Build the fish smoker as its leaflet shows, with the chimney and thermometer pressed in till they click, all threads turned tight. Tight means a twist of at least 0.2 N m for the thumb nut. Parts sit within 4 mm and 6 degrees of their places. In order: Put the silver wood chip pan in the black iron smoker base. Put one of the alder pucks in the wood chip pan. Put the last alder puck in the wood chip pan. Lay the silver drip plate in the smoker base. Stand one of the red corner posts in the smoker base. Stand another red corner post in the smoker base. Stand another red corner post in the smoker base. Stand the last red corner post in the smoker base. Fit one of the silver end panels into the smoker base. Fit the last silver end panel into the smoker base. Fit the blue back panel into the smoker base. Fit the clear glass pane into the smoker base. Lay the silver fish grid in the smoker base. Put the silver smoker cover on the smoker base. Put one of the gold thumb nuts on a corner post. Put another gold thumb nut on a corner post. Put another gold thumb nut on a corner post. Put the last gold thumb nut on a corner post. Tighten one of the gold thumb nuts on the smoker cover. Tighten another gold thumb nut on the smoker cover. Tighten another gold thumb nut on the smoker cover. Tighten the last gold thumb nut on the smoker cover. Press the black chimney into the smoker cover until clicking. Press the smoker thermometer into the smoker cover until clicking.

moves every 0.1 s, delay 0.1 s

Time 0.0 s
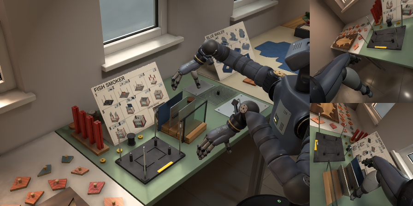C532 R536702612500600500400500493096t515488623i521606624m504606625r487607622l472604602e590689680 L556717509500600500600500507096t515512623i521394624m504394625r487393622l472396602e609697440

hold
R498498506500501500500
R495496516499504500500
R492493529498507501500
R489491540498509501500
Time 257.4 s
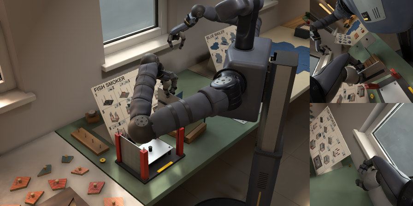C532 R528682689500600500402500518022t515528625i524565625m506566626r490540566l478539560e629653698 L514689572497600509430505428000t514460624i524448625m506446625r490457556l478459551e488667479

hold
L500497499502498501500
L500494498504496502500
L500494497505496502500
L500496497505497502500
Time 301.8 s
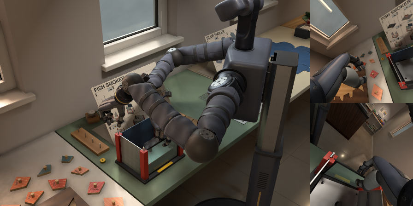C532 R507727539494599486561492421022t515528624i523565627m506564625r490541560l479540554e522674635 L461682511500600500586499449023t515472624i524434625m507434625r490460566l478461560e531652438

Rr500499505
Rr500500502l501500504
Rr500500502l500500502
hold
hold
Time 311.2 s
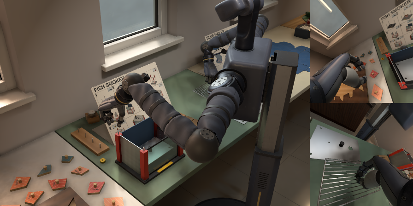C532 R579740683497600501522501402006t515535624i524559626m506554625r490542556l478542551e637653694 L461682511500600500586499449023t515472624i524434625m507434625r490460566l478461560e531652438

R468490461
R468490461499501502500
R468490460
R469489460500501502500
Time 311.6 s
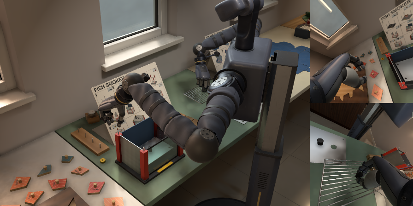C532 R564736665495600500520501402006t515535624i524558626m507553624r490543556l478542551e629656698 L461682511500600500586499449023t515472624i524434625m507434625r490460566l478461560e531652438

R470487460
R471485460499501501500e466507508
R473483460e462505506
R474481460e460505504
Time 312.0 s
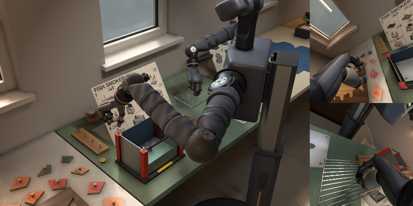C532 R551731648493600500519501402006t515535624i524558626m507553624r490543556l478542551e615661701 L461682511500600500586500449023t515472624i524434625m507434625r490460566l478461560e531652438

R475479459e457505502
R476477460499500500500e454502499
R478477460499499499500t503514496m499497499
R478476460
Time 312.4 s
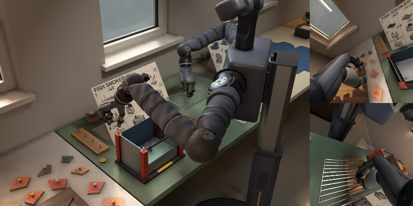C532 R540722630494600499519501402006t515535624i524558626m507553624r490543556l478542551e596663702 L461682511500600500586499449023t515472624i524434625m507434625r490460566l478461560e531652438

R478476460499500499500
R478477459499500499500
R477478459499499499500e447493480
R476480458500499499500e447489476
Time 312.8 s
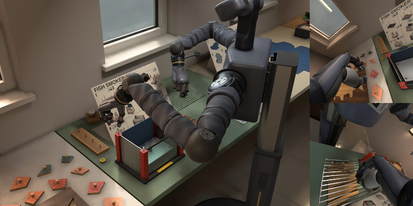C532 R531712612496600499520500402006t515535624i524558626m506553625r490543556l478542551e574662697 L461682511500600500586499449023t515472624i524434625m507434625r490460566l478461560e531652438

R475482458500499499500e449490472
R474485458e453493469
R474487458500499499500e456492467
R473488458e460492465
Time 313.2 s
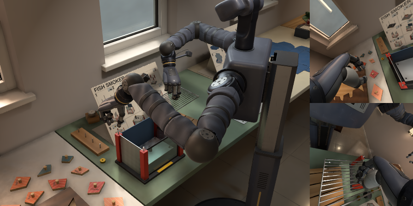C532 R520704594498600499522500402006t515535624i524559626m506553625r490543556l478542551e551658686 L461682511500600500586499449023t515472624i524434625m507434625r490460566l478461560e531652438

R472492457i498488495m500498499e463494463
R471494457500499500500e466496460
R472499458e469500458
R472503458500499500500e473501457
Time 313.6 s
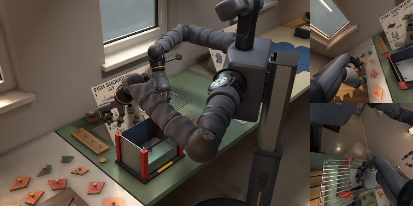C532 R508701575499600500523500403006t515535624i525558626m506553625r490543556l478542551e534655669 L461682511500600500586499449023t515472624i524434625m507434625r490460566l478461560e531652438

R473511461
R475518466
R482524475
R488527485500500500500
